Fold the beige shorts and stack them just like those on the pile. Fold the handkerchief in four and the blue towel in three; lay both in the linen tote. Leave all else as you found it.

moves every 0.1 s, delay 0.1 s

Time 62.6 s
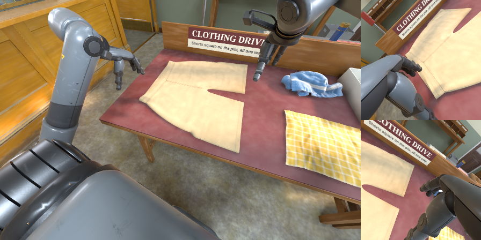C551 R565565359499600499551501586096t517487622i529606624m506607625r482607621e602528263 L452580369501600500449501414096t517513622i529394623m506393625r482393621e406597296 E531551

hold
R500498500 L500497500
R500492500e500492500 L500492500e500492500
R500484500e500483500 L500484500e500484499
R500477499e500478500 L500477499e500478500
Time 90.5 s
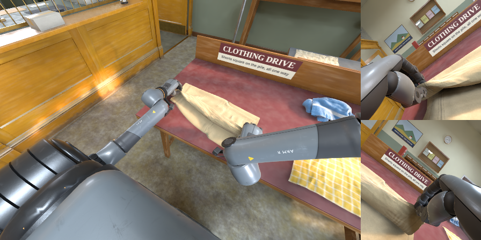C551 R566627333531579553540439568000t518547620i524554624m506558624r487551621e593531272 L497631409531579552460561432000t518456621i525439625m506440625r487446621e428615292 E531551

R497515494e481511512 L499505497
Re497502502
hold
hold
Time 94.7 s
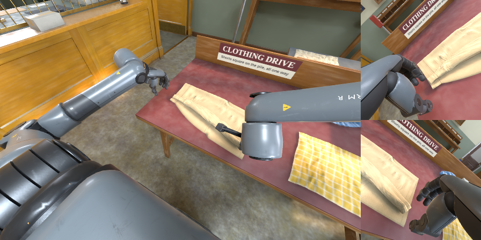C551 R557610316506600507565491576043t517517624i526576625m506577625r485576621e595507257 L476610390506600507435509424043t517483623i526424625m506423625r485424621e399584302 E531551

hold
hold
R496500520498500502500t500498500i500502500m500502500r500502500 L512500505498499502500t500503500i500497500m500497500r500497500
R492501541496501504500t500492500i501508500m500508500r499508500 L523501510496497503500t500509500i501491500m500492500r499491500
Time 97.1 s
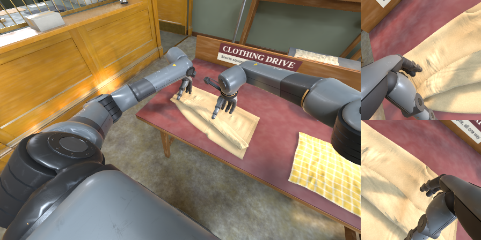C551 R547630367479595477564531570096t517488622i529606623m506607625r482606621e576546283 L505630402485595473452469418096t517513622i529395624m506393625r482393621e437585330 E531551

R500516500 L501514499
hold
hold
L499499500
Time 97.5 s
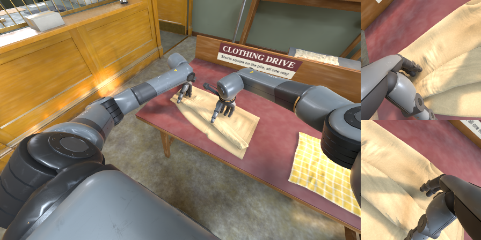C551 R547636367479595477564531570096t517488622i529606623m506607625r482606621e574550283 L505635402484595473452469418096t517513622i529395624m506393625r482393621e438587329 E531551

hold
hold
hold
hold
hold
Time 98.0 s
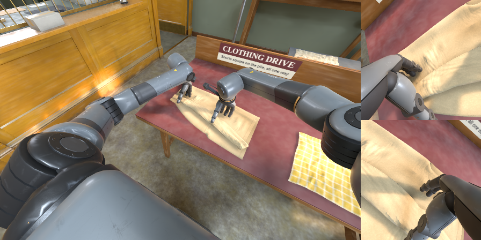C551 R547636367479595477564531570096t517488622i529606623m506607625r482606621e574550284 L505635402484595473452469418096t517513622i529395624m506393625r482393621e438587329 E531551

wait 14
R499500499 L500500499
R496501496 L498500495
R493502492 L495501492
R491502489 L493500489
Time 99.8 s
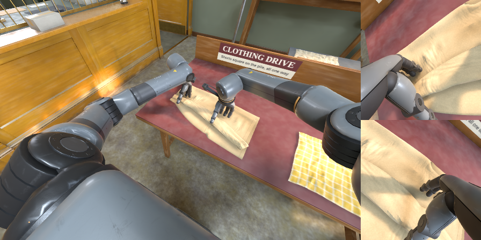C551 R546636366479595477564531570096t517488622i529606623m506607625r482606621e574550283 L504635401484595473452469418096t517513622i529395624m506393625r482393621e437587329 E531551

R489500487 L493499488
R487500486 L493500488e485499495
R486500484 L493500488
R486500484 L493499487
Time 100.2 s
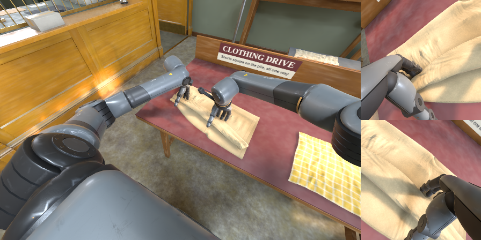C551 R540637360479595477564531570096t517488622i529606623m506607625r482606621e576547283 L501635396484595474452469418096t517513622i529395624m506393625r482393621e432587327 E531551

R486499484 L492499486
R485498484 L492498486
R485496484 L492496487
R485494484 L492494487
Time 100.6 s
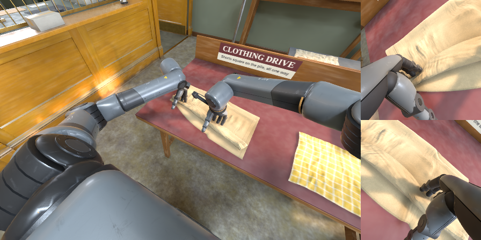C551 R534636353479595477564531570096t517488622i529606623m506607625r482606621e577543282 L498634390484595473452469418096t517513622i529395624m506393625r482393621e426587324 E531551

R485493484e499487499 L491493487
R486493484e497487500 L491494486
R485495484 L491495486
R485498483 L491498486
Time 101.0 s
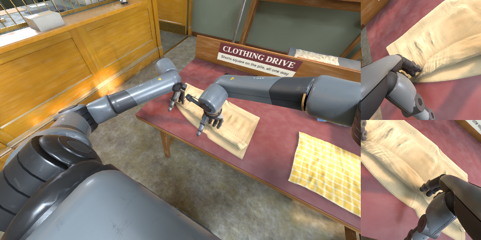C551 R528633346479595477564531570096t517488622i529606623m506607625r482606621e577538282 L494631384484595474452469418096t517513622i529395624m506393625r482393621e420587321 E531551

R484500483 L490500485
R484501482 L490501484
R483501480 L490501484
R484501481 L489502485
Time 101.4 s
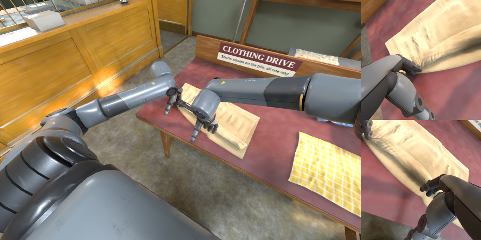C551 R521633338479595477564531570096t517488622i529606623m506607625r482606621e575535282 L490631377484595473452469418096t517513622i529395624m506393625r482393621e414586316 E531551

R485501483 L490502485
R488501485 L491501487
R490500488 L493500488
R493493490 L494494489
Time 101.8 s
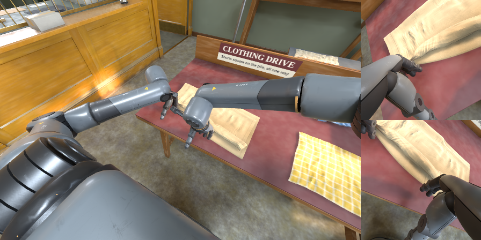C551 R515633331479595477564531570096t517488622i529606623m506607625r482606621e573534283 L486632371484595473452469418096t517513622i529395624m506393625r482393621e408585312 E531551

R495485493 L495487491
R497475495 L496478493
R498471496 L497475493
R499480497 L498483496
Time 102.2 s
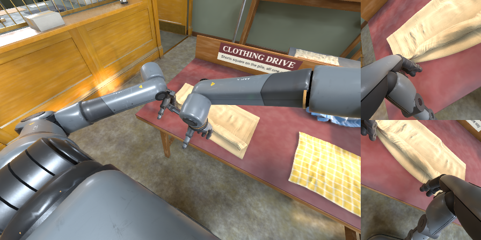C551 R513625329479595477564531570096t517488622i529606623m506607625r482606621e573529282 L484625368484595473452469418096t517513622i529395624m506393625r482393621e404582310 E531551

R500493499 L499494499
hold
hold
hold
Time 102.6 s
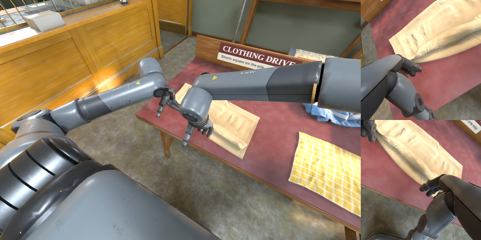C551 R513622328479595477564531570096t517488622i529606623m506607625r482606621e574527281 L483622367484595473452469418096t517513622i529395624m506393625r482393621e403581310 E531551

hold
hold
hold
hold
hold
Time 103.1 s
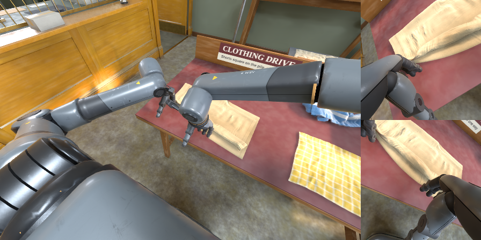C551 R513622328479595477564531570096t517488622i529606623m506607625r482606621e574527281 L483622367484595473452469418096t517513622i529395624m506393625r482393621e403581310 E531551

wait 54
R503500500 L502499501500501500500
R516500504 L510500505501503499500
R531500509501500500500 L519501510501506499500
R542501513 L527501515500507500500
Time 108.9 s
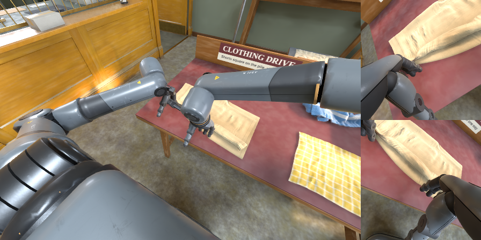C551 R516622329479595477564531570096t517488622i529606623m506607625r482606621e577527280 L485622368484595474450470419096t517513622i529395624m506393625r482393621e405581311 E531551

R548501514501500499500 L531500517501507500500
R549501515 L531501517501507499500
R548501514 L530501517501507499500
R545501513501500499500 L528501516501506499500
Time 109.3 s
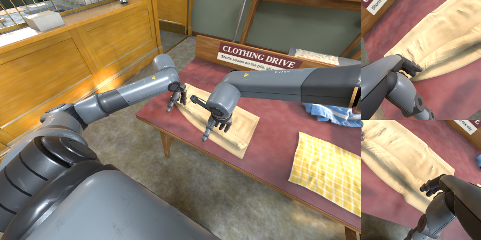C551 R535623335480596478564529571096t517488622i529606623m506607625r482606621e587527275 L497623375482595476442470425096t517513622i529395624m506393625r482393621e415584319 E531551

R540501512 L525502514501506499500
R530502509 L520503510501507499500
R520504506500500499500 L514504507501507499500
R511514504 L508512504501504499500
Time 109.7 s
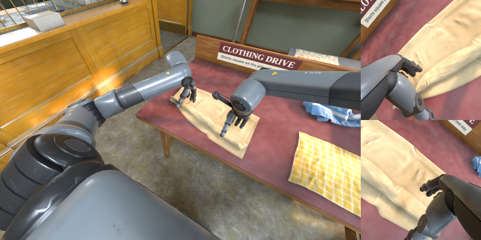C551 R552623340481596479565529571096t517488622i529606623m506607625r482606621e594528270 L508624381480596479434471431096t517513622i529395624m506393625r482393621e426585326 E531551

R505524503 L503522502
R501530501 L502526500
R501528500e495510506 L501523499
R498517497e496504504 L498514497
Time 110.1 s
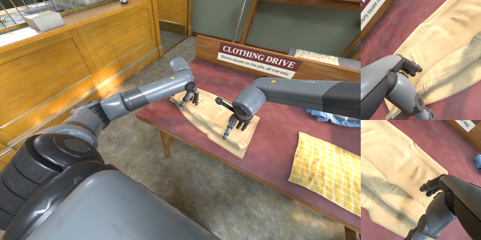C551 R555632341481596479565528571096t517488622i529606623m506607625r482606621e595534272 L511631382480596480431472433096t517513622i529395624m506393625r482393621e429588325 E531551

R494504493 L494505494
R488499487501500500500 L489500489
R486499485 L486499486
R484500483 L485499485
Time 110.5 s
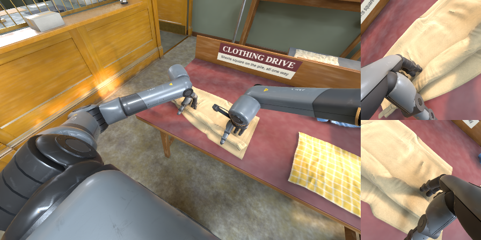C551 R553637338481596480565528571096t517488622i529606623m506607625r482606621e593535273 L508636380480596481431472433096t517513622i529395624m506393625r482393621e425589323 E531551

R484500483 L486500485
R485500483 L487500487
R485500482 L487500487
R484500480 L487499487
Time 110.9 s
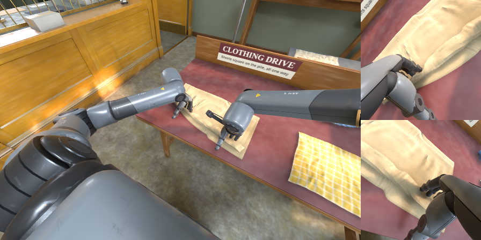C551 R546637331481596480565527571096t517488622i529606623m506607625r482606621e592532273 L502636374481596481431473433096t517513622i529395624m506393625r482393621e418588318 E531551

R483500480 L487500486
R483501480 L486500486
R484501480 L487500487
R485501481 L488500488
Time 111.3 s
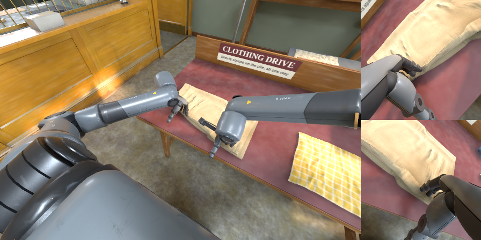C551 R539637323481596480565527571096t517488622i529606623m506608625r482607621e590531274 L496636368481596481431473433096t517513622i529395624m506393625r482393621e411587314 E531551

R487501484m500499500 L489500489
R490501488 L490501490
R494498492 L491499492
R497489495 L493491494
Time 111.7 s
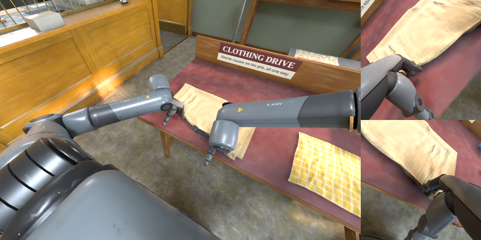C551 R534638316481596480565527571096t517488622i529606623m506607625r482607621e589530275 L491636363481596481431473433096t517513622i529395624m506393625r482393621e406585310 E531551

R499479498 L494481495
R499471499 L495474496
R499469499 L496473497
R500480499 L498482498
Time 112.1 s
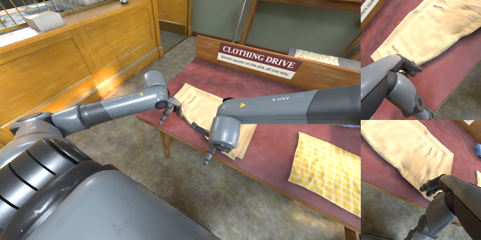C551 R532629314481596480565527571096t517488622i529606623m506607625r482607621e590525272 L488629361481596481431473433096t517513622i529395624m506393625r482393621e402581308 E531551

R500493500
hold
hold
hold
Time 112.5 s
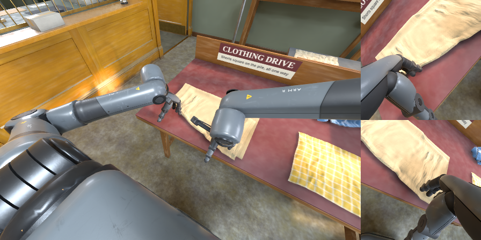C551 R532624314481596480565528571096t517488622i529606623m506607625r482607621e591522271 L488624360481596481431472433096t517513622i529395624m506393625r482393621e402579309 E531551

hold
hold
hold
hold
hold
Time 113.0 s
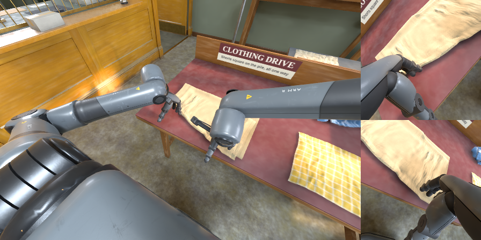C551 R532624314481596480565528571096t517488622i529606623m506607625r482607621e591522271 L488624360481596480431472433096t517513622i529395624m506393625r482393621e402579309 E531551

hold
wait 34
R498498502501502498500t500508502i499494502m500498500r500498500 L506498501500508498500t500498501i500502501m500502500r500503500
R495496504503504497500t500514502i499488502m500492500r501493500 L512496502500516496500t500493502i499508501m500508500r501508500
R493495505503504496500t500516501i499485501m500488500r501489500 L514495503501519495500t500488502i499511501m500512500r501512500
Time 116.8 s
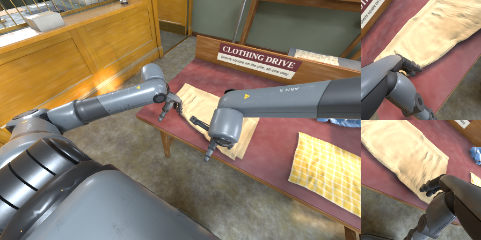C551 R532624315483597481567526570096t517492623i529603625m506606625r482605621e590522271 L489624361481597482426474438096t517512622i529397625m506394625r482395621e402579309 E531551

R493495505503504496500t500512500m500488500r501489500 L515495503501519494500t500487501i499511500m500512500r501512500
R492494505503504496500t500510500i499492499m500488500r501489500e484493506 L516495502500519494500i499510499m500512500r501512500
R492494505503504496500t500506500i499490500m500488500r501489500 L518495502500518494500i499510500m500512500r501512500
R492494506503504497500t500506500i500496500m500489500r501489500 L518495503500518495500i500504500m500511500r501506500
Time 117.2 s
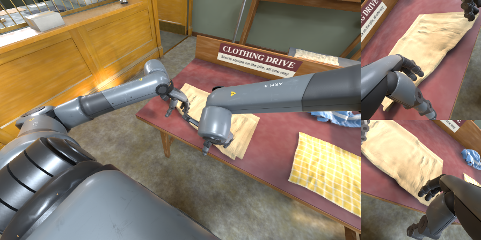C551 R529621317488598486572518567064t517508624i527587625m506590625r484590621e583519274 L496621362485598488409481462070t517497626i527412625m506410625r484411621e405580312 E531551

R492494507504504497500i500495500m500495500r500495500 L518494503500519495500t500497498i500505500m500505500r500505500
R492494507503504496500t500501500i500499500m500500499r500496500 L519494504500519495500t500492499m500503500r500504500
R492494506503504496500t500509499i500494499m500499499 L519494504500518494500t500498500i500502500m500502500r500503500
R492495506503504496500t500501500i500499500m500499500 L519494503500518494500t500488500i499508499m500505499
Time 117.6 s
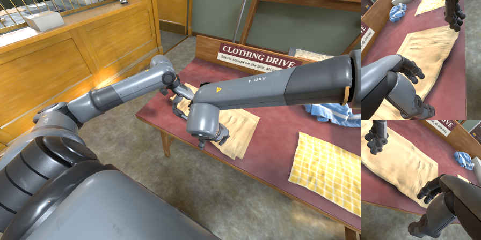C551 R525619320492599492577511563054t517512624i527582625m506583624r484582621e577518277 L505619364489599492401488490057t517492624i527418625m506418625r484418621e411582318 E531551

R492494507503504496500t500508499i500495499m500495500 L519494503500519495500t500496500i500501500m500501500
R492494506503504496500t500496500i500502500m500499500 L519494504500519495500t500491500i500504500m500502500
R492494506503504497500 L519494504500518495500t500501500i500497500m500498500
R492495506503504497500 L518494503501518494500
